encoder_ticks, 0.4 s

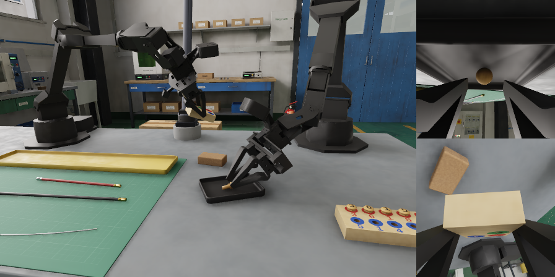R joints 62 39 54 33 77 -53, 229 87 139, -38 41 -83, -89 -39 21, 44. L joints 25 19 126 -81 -37 43, 402 174 25, 24 -77 -60, 96 27 3, 32. Camera 887 186 255, -95 -12 -28, -12 99 -3
2759,2488,2664,2422,2920,1450,44,2336,2259,3483,1130,1628,2541,32

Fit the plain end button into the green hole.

2759,2488,2664,2422,2920,1450,34,2341,2268,3476,1141,1630,2536,32
